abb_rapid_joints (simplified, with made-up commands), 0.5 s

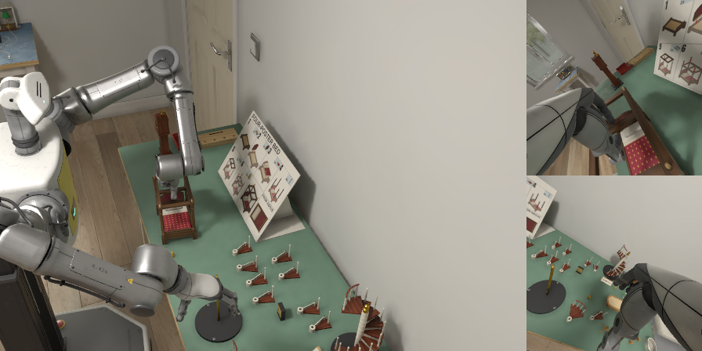R joints 14 141 -47 123 -35 13 159, 438 -476 310, 0 0 -100, 100 0 0, 104, tips 9 -10 133, 25 112 135, 7 113 135, -11 113 131. L joints 107 35 -113 113 -78 90 4, 426 140 165, 0 4 -100, 6 -100 -4, 11, tips 17 -31 122, 18 -71 123, 7 -47 80, -11 -44 71. Torso joints 692. Base. Camera 346 -1270 1376, 21 75 -63, 97 -25 3
T_ROB_R: MoveAbsJ [14.2,140.7,-46.9,123.1,-34.5,13.0,159.4], v10, fine, tool0;
T_ROB_R: g_MoveTo 103.7;
T_ROB_R: Set_thumb [8.8,-10.0,133.1];
T_ROB_R: Set_index [24.9,112.2,134.9];
T_ROB_R: Set_middle [6.5,112.7,135.3];
T_ROB_R: Set_ring [-11.4,113.1,131.3];
T_ROB_L: MoveAbsJ [107.1,34.6,-112.5,113.1,-78.4,90.3,3.6], v10, fine, tool0;
T_ROB_L: g_MoveTo 11.4;
T_ROB_L: Set_thumb [16.6,-31.5,122.0];
T_ROB_L: Set_index [17.8,-71.1,123.2];
T_ROB_L: Set_middle [6.6,-47.1,79.7];
T_ROB_L: Set_ring [-10.6,-43.7,71.2];
Set_torso [692.5];
Set_base [0.0,0.0,0.0];

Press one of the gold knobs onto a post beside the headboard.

T_ROB_R: MoveAbsJ [14.2,140.7,-46.8,123.0,-34.5,13.0,159.4], v10, fine, tool0;
T_ROB_L: MoveAbsJ [110.6,37.4,-110.4,114.3,-75.3,93.1,1.5], v80, fine, tool0;
T_ROB_L: g_MoveTo 11.0;
T_ROB_L: Set_thumb [16.8,-31.4,122.0];
T_ROB_L: Set_index [17.9,-70.9,123.1];
T_ROB_L: Set_middle [6.6,-47.4,80.1];
T_ROB_L: Set_ring [-10.7,-43.9,71.1];
Set_base [-0.1,0.1,0.0];
